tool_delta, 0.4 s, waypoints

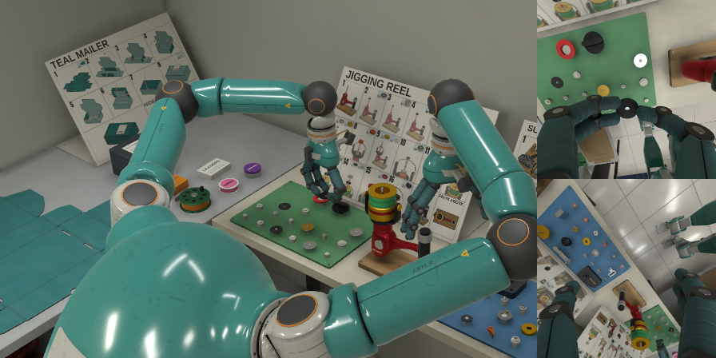R 246 899 1307, 0 100 1, -97 0 -24, 126, tips 0 -75 146, 12 74 147, -12 74 147. L 43 1040 1632, 1 100 0, 52 0 -85, 19, tips 0 21 129, 12 -15 131, -12 -15 131. Base. Camera 1153, -4 52 85, 100 8 0

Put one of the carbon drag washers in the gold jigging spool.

R500500500 L513542437500500459485t500497499i500504499m500503499 B500500500
